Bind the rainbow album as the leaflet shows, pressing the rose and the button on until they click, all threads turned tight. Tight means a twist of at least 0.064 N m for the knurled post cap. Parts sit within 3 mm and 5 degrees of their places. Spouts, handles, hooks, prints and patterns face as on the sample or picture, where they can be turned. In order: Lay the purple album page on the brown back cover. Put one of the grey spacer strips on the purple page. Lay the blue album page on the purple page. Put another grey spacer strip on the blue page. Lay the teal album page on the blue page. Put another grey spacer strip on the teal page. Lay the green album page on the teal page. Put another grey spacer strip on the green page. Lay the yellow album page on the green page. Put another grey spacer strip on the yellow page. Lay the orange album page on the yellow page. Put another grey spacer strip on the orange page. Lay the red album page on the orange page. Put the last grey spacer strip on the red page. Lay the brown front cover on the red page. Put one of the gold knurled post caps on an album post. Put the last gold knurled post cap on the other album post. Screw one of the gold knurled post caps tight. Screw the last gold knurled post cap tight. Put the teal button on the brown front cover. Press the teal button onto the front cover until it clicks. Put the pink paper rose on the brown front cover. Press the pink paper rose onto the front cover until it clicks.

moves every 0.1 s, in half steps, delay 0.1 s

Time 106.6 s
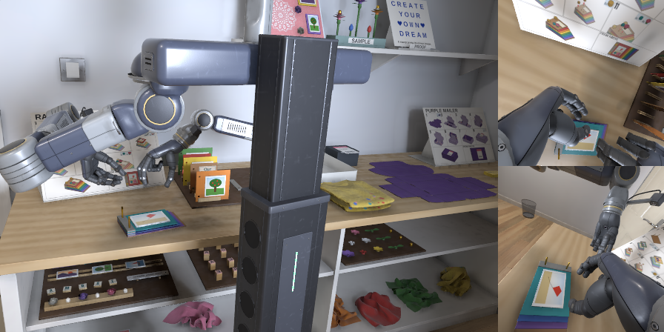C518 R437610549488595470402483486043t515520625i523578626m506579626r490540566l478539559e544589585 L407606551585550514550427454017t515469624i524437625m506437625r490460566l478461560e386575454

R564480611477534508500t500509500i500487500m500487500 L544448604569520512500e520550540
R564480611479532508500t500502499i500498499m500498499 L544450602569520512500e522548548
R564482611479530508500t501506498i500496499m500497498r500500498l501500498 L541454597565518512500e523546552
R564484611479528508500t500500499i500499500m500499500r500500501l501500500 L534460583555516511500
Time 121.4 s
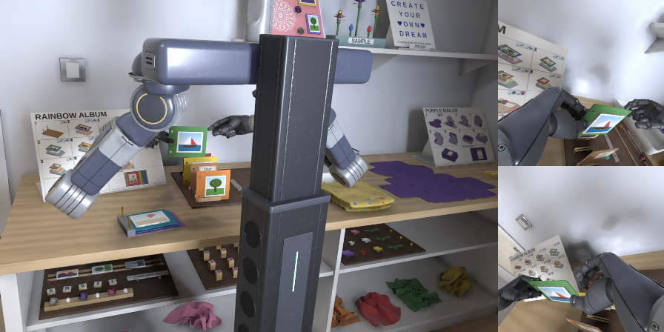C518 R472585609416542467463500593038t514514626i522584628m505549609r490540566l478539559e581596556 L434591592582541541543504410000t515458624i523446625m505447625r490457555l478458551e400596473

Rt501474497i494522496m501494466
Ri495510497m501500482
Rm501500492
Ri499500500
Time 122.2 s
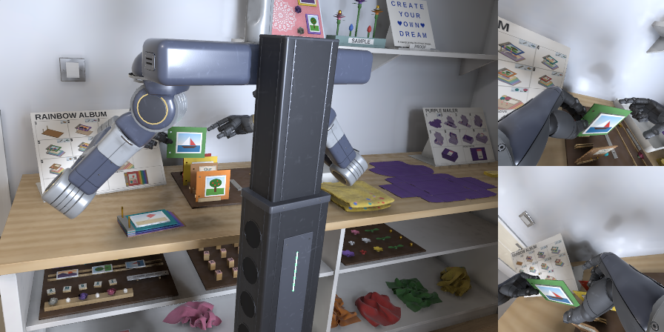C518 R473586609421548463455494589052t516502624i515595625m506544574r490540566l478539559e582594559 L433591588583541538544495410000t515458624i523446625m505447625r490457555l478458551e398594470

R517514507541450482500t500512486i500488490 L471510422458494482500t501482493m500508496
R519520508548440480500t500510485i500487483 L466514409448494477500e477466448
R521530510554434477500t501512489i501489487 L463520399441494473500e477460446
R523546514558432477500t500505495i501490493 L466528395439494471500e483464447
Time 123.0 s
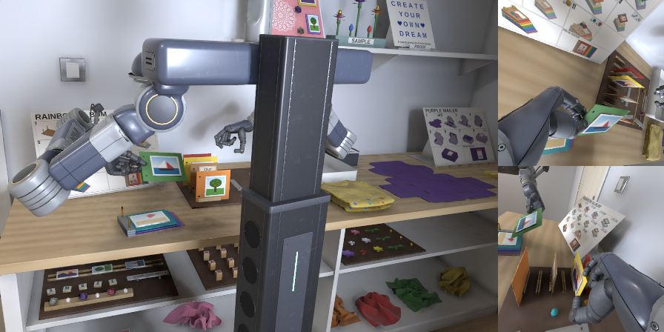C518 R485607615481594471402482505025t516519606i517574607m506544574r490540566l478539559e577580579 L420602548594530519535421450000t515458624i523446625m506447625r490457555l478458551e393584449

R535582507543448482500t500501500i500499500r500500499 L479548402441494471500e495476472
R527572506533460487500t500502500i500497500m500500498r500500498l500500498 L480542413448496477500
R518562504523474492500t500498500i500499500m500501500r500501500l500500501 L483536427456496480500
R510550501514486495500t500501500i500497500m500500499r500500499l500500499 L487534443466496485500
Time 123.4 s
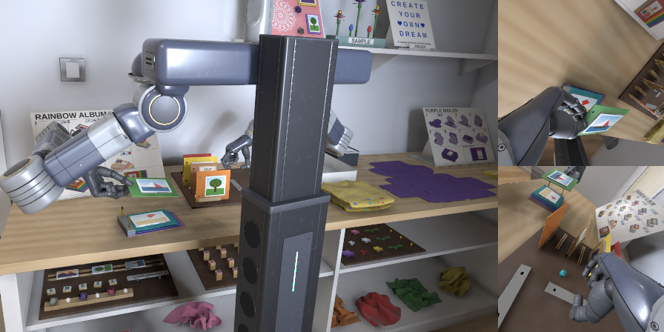C518 R492625617499600496406498467020t516522606i517571607m506543573r490540565l479540558e574579582 L415611528597518514519402489000t515458624i523446625m506447625r490457555l478458551e393579442

R506538499t501501500i500501500m500500502r500500501l500500501 L492534459477498488500
R502520498m500500501 L496532476487500493500
R502506498500500500500r500500501 L499530490
Re500492504 L502518496498502500500
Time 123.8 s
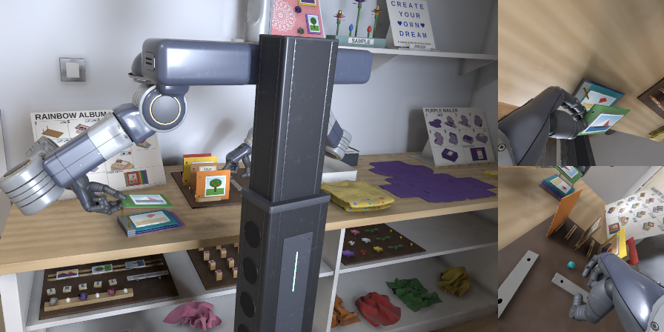C518 R493632618501600500407501463019t517523606i517571607m506544574r490540566l478539559e573582580 L413619520598512513511401504000t515458624i523446625m506447625r490457555l478458551e394579441

hold
hold
hold
R500516498 L500498500
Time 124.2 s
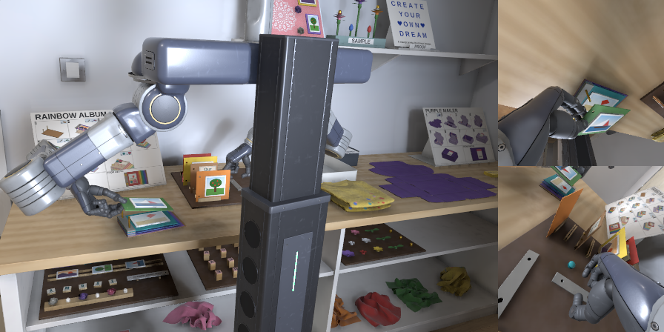C518 R494632618501600500407501463019t517523606i517571607m506544574r490540566l478539559e574581581 L414620520598512513511401505000t515458624i523446625m506447625r490457555l478458551e394579441

R500534496502502502500
R502536496
R502528498
R500516500
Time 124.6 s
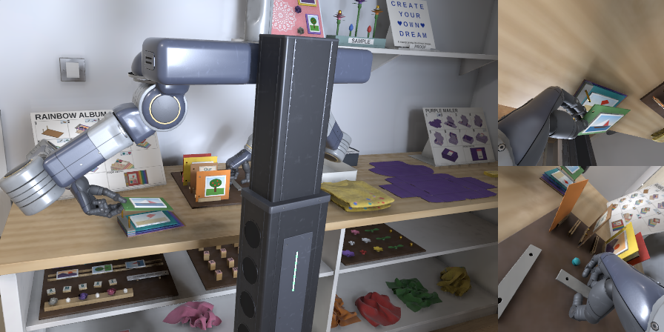C518 R493639618500600501407500464019t517523606i517571607m506544574r490540566l478539559e573584578 L413620520598512513511401505000t515458624i523446625m506447625r490457555l478458551e394579441

hold
hold
Ri500501501
hold
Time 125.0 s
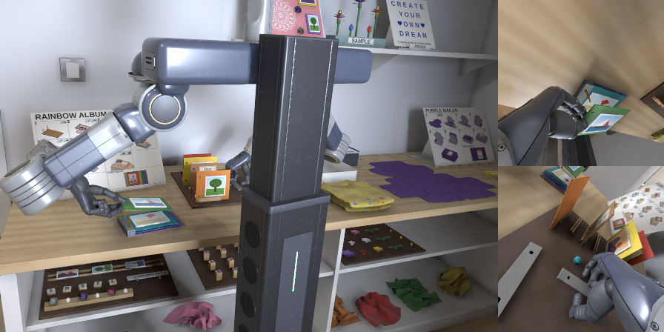C518 R493640618500600501407500464019t517523606i517571607m506544574r490540566l478539559e573585578 L413620520598512513511401505000t515458624i523446625m506447625r490457555l478458551e394579441

R502500498i499501502
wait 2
Rt500505501i500495501 Lt500483493m500507497
Rt500505500
hold
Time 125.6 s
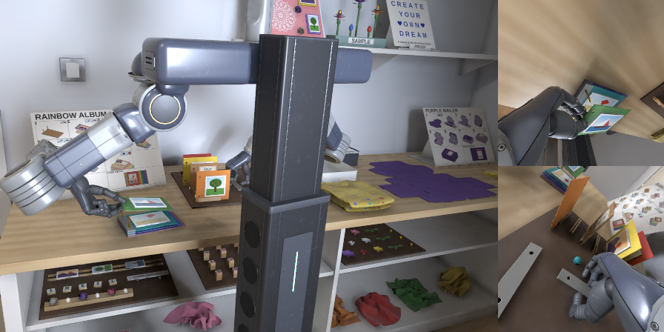C518 R493639617500600501407500464014t517526607i517568608m506544574r490540566l478539559e573585578 L413620520598512513511401505000t514458624i523446625m506446625r490457555l478458551e394579441

Ri500495500
Rt500501500i500495500
Rt501502500i501495500 Lm499508496
Rt500503500i500495500
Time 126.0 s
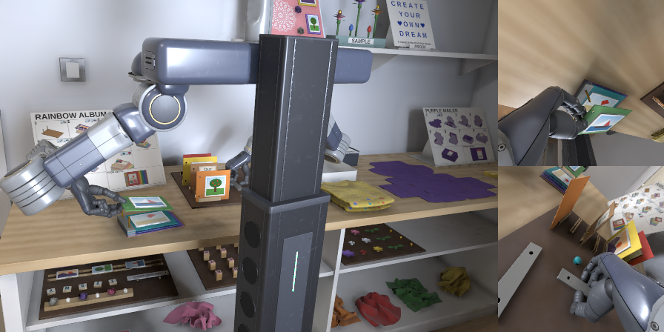C518 R493640617500600501407500464009t517529606i518562608m506544574r490540566l478539559e573585578 L413620520598512513511401505000t514458624i523446625m506446625r490457555l478458551e394579441

Rt500501500i500500501
Rt500501499i500498499m500500499r500500499
Rt500502498i500497498m500500497r500500497l500500497
Rt501503499i501496499l501500497
Rt500503499m500500497r500500497
R502494500m500500497r500500497l501501498
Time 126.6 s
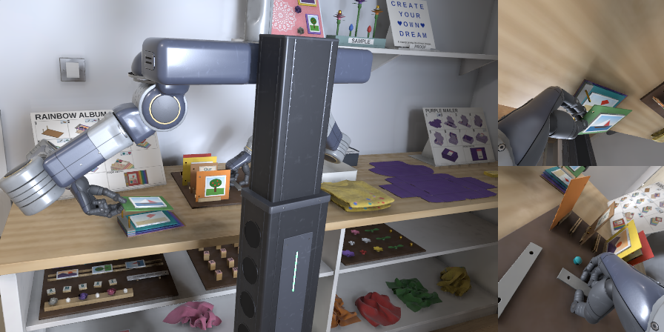C518 R493640618500600501407500464008t518529606i518562608m506544572r490540563l479539557e573585578 L413620520598512513511401505000t514458624i523446625m506446625r490457555l478458551e394579441

R502478498m500500497l500500498
R501460494i501495498m500500497r500500497l500500498
R505452484500502500500e518484502
R503448470500506500500m500500497r500501498l500501498e526486496
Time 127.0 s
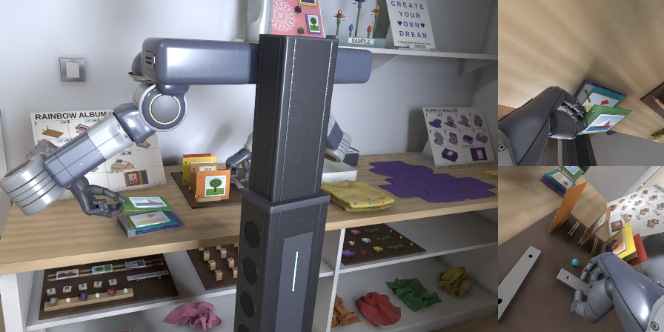C518 R493635617500600501407500464008t518530607i518562609m506544568r490540560l479540554e574583579 L413620520598512513511401505000t514458624i523446625m506446625r490457555l478458551e394579441

R504442455500508500500e529490487
R501434442500510500500e531490483
R495426428498512500500e531490483
R488426415498514500500e523492486
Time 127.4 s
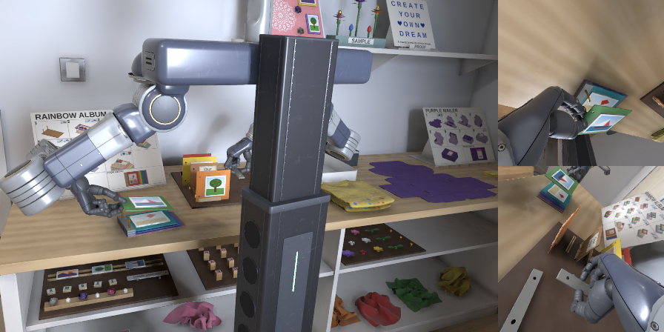C518 R493620606500600501404501471008t518530607i518562609m506544565r490541559l478541553e582580575 L413620520598512513511401505000t514458624i523446625m506446625r490457555l478458551e394579441

R477436408500514500500e513494493
R463452403500512500500e498496504
R447472402498512500500e478504518
R437488401498512500500e458512528
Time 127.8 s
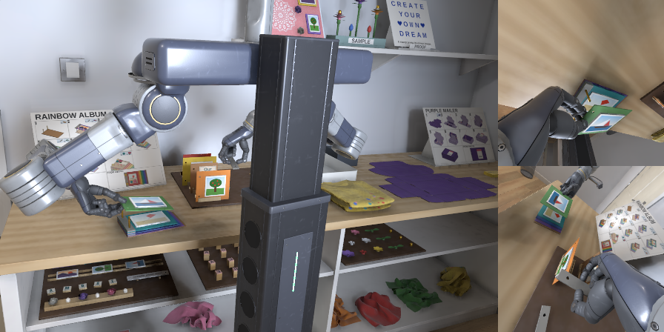C518 R488608588500600501402501479008t518530607i519562609m506544565r490541559l478541553e583579574 L413620520598512513511401505000t514458624i523446625m506446625r490457555l478458551e394579441

R433494402498510500500e441514536
R433494402500510500500
R433494402500512502500
R435492404498512502500
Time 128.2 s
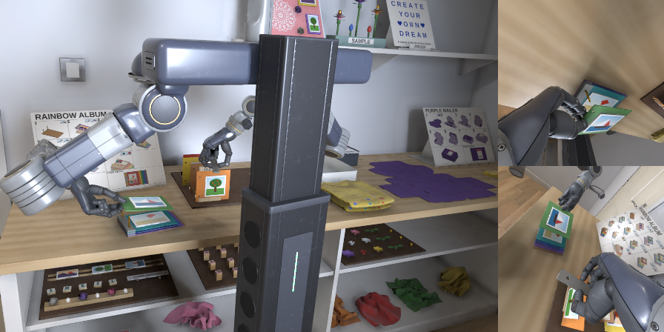C518 R471606564501600501401501488008t518530607i519562609m506544565r490541559l478541553e565583584 L413620520598512513511401505000t514458624i523446625m506446625r490457555l478458551e394579441

R439490409498510500500
R446490419500510500500
R456492432500508502500
R467492445500506502500
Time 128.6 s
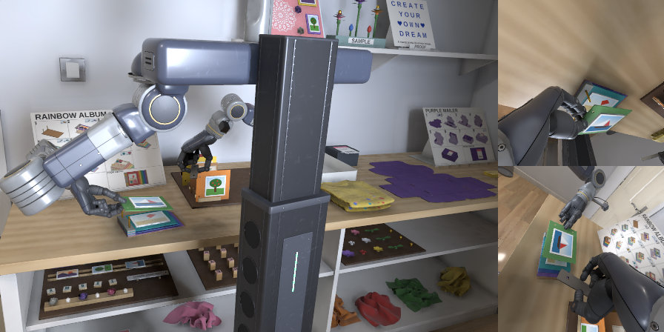C518 R459605547501600501400501495008t518530607i519562609m506544565r490541559l478541553e545585588 L413620520598512513511401505000t514458624i523446625m506446625r490457555l478458551e394579441

R474492456500506500500e432494502 Lt502483493m499509495
R481496468
R493498485500502502500
hold
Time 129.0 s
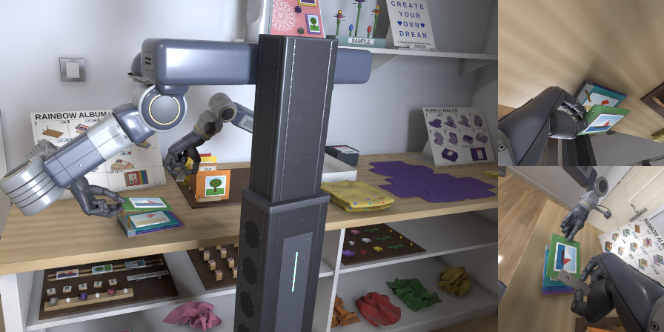C518 R452603536501600501400501499008t518530607i519562609m506544565r490541559l478541553e528584588 L413620520598512513511401505000t514458624i523446625m506447625r490457555l478458551e394579441

hold
hold
hold
L502510500504496498500
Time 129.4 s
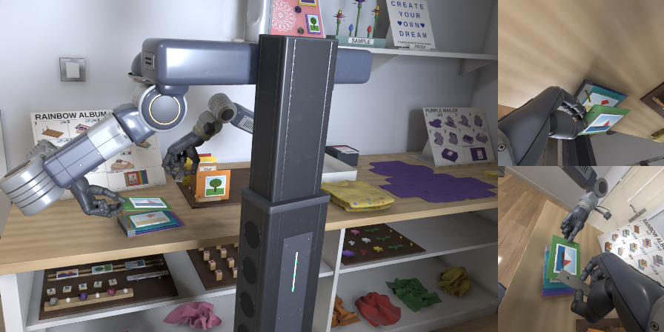C518 R452603536500600501400500500008t518530607i519562609m506544565r490541559l478541553e529584588 L413620520598512513511401505000t514458624i523446625m506447625r490457555l478458551e394579441

L504520500508492497500
L506522499508492497500
L504518500506494497500t501483493m500508496
L502518500
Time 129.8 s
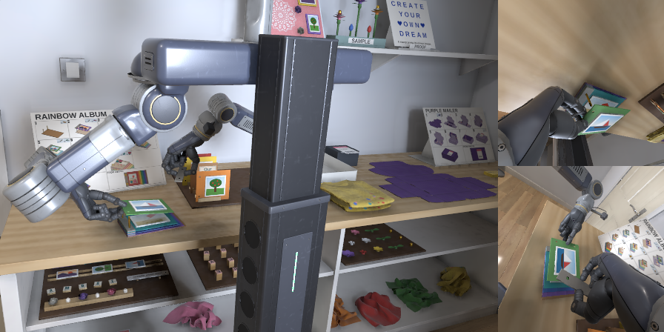C518 R452603536500600501400500500008t518530607i519562609m506544565r490541559l478541553e529584588 L414624521598509518509400501000t514458624i523446625m506447625r490457555l478458551e398583439

L502518500
L504516500e498500504
L504514500500500500500e498500504
L502508500e498502502
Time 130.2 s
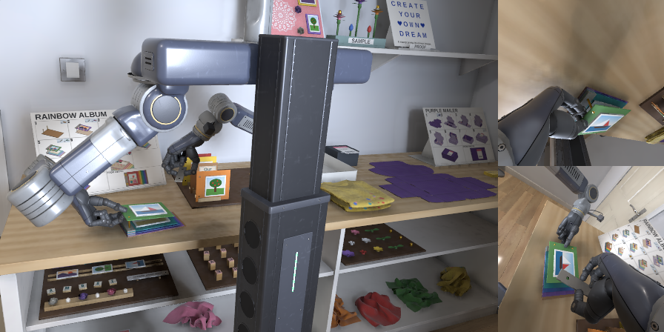C518 R452603536500600501400500500008t518530607i519562609m506544565r490541559l478541553e529584588 L414628521598508519508400500000t514458624i523446625m507447625r490457555l478458551e398584440

Le498502502
hold
hold
hold
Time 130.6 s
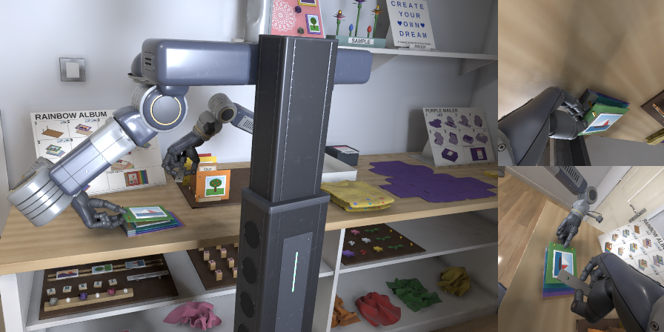C518 R452603536500600501400500500008t518530607i519562609m506544565r490541559l478541553e529584588 L413629521598508519508400500000t514459624i523446625m506447624r490457555l478458551e398584440

hold
L502498500495500511500
L504498500490500521500
L504498500486500525500
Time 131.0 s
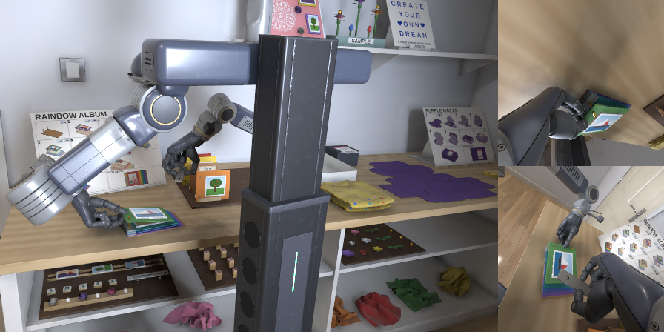C518 R452603536500600501400500500008t518530607i519562609m506544565r490541559l478541553e529584588 L413629521597514518514401503000t514458624i523446625m506447625r490457555l478458551e398583440

L504498500483500530500
L506498501483500532500
L504496502485498530500e477470508
L504496502486498525500
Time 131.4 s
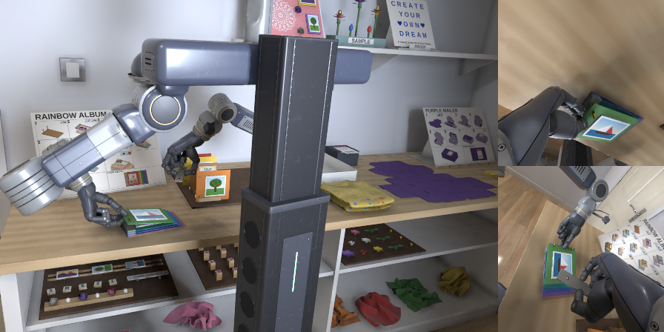C518 R452603536500600501400500500008t518530607i519562609m506544565r490541559l478541553e529584588 L414630521590540515538409516000t514458624i523446625m507446625r490457555l478458551e393577440

L504498500490500519500
L504500500
L504500500498500502500t502484494m499511495
hold
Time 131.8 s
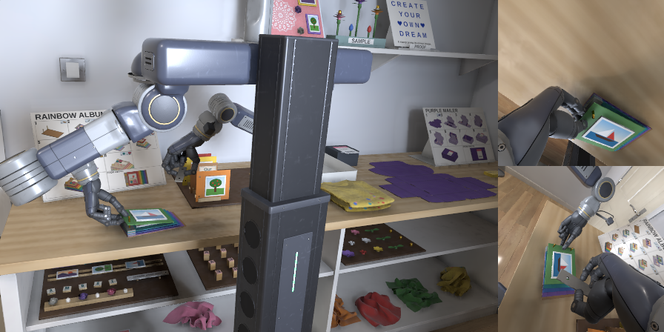C518 R452603536500600501400500500008t518530607i519562609m506544565r490541559l478541553e529584588 L414630521586549513545413521000t514458624i523446625m507445626r490457555l478458551e391574441

hold
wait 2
Rt501502499i500495497m500501500r500501499
L504498500
hold
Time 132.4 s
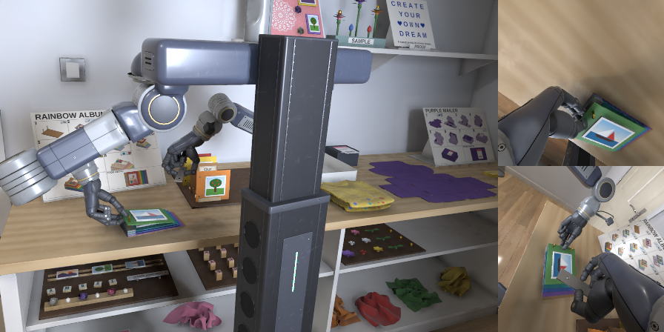C518 R452603536500600501400500500008t518530607i518562608m506544565r490541558l478541553e529584588 L414630521586548513545413521000t514458624i523446625m507445626r490457555l478458551e391574442

Lt503484494i499508497m498511494
hold
hold
R485506491498484500500 L504498502t501492497i499504498m500506497
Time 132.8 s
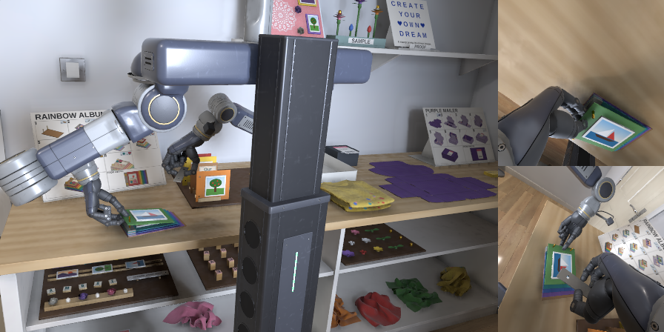C518 R452603536500600501400500500009t519529607i518562608m506545565r490542558l478541552e529584588 L414630521587548513545413521000t514458624i524446625m506445626r490457555l478458551e391574442

R464514481496468500500 L504496502t499500500i499500500m501500500
R441522471494458501500 L504496500t500501500i499498500m501499500
R422526463494454501500 L502496498t500503500i499497500m500497500
R410526456496458502500e425482489 L489498491t500504500i500496500m500497500
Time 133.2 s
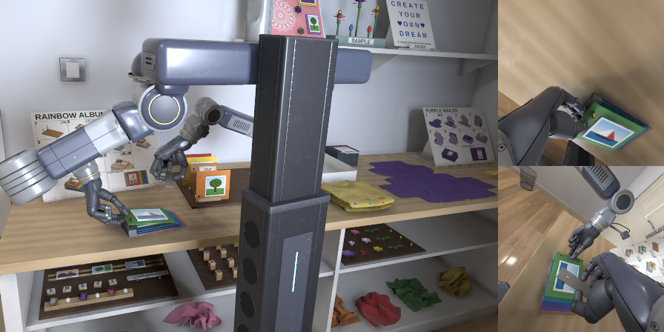C518 R439608531501600497404500470009t519529607i518562608m506545565r490542558l478541552e521583587 L414629521586549513545413521001t514459624i523444626m507443626r490457555l478458551e391574442

R407528452496466502500e418482479 L476498484t500507500i500495500m500496499r500501502l500501501
R418526457496476502500e427486473 L464494481t501505500i500497500m500498499r500504504l501503503
R432522464496484502500 L456488484i500499500r500501505l500501504
R451522472498490502500t499502498 L447478493i500501500m500501500r500501503l500501503
